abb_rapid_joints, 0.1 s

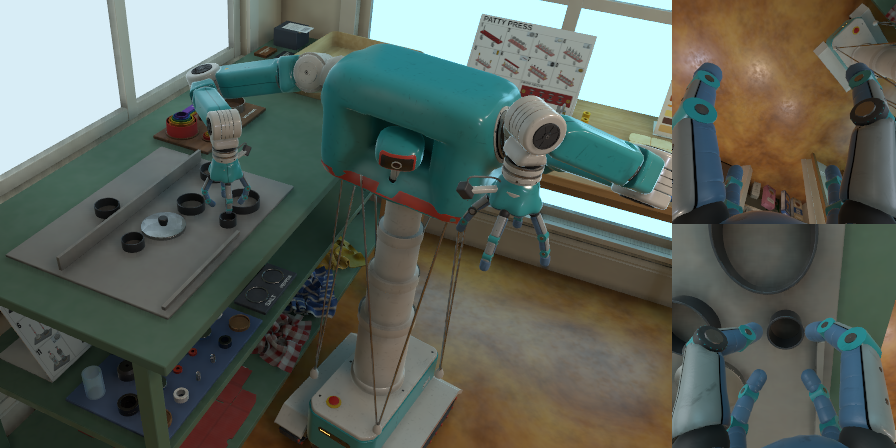R joints 21 72 -26 134 74 -98 6, 304 -346 78, 0 -1 -100, 64 77 -1, 54, tips 0 -34 123, 34 0 123, 0 33 123, -33 0 123. L joints 88 80 -53 97 -72 113 -47, 422 370 367, 1 0 -100, 1 -100 0, 126, tips 0 73 123, 73 0 123, 0 -73 123, -73 0 123. Torso joints 475. Base. Camera 1299 575 987, -70 -42 -58, -56 83 7
T_ROB_R: MoveAbsJ [21.0,71.9,-25.8,134.4,74.3,-97.6,6.4], vmax, fine, tool0;
T_ROB_R: g_MoveTo 53.9;
T_ROB_R: Set_thumb [0.0,-34.0,123.3];
T_ROB_R: Set_index [33.9,0.0,123.4];
T_ROB_R: Set_middle [0.0,33.3,123.2];
T_ROB_R: Set_ring [-33.4,0.0,123.0];
T_ROB_L: MoveAbsJ [88.2,79.7,-53.2,97.3,-71.8,113.0,-46.7], vmax, fine, tool0;
T_ROB_L: g_MoveTo 126.1;
T_ROB_L: Set_thumb [0.0,72.7,123.1];
T_ROB_L: Set_index [72.8,0.0,123.1];
T_ROB_L: Set_middle [0.0,-72.8,123.1];
T_ROB_L: Set_ring [-72.8,0.0,123.1];
Set_torso [474.8];
Set_base [0.0,0.0,0.0];

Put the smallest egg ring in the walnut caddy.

T_ROB_R: MoveAbsJ [18.6,70.3,-28.6,133.2,69.3,-95.0,5.4], vmax, fine, tool0;
T_ROB_R: g_MoveTo 53.7;
T_ROB_R: Set_index [34.0,0.0,123.4];
T_ROB_R: Set_middle [0.0,33.4,123.7];
T_ROB_R: Set_ring [-33.6,0.0,123.7];
Set_base [-0.1,0.0,0.0];
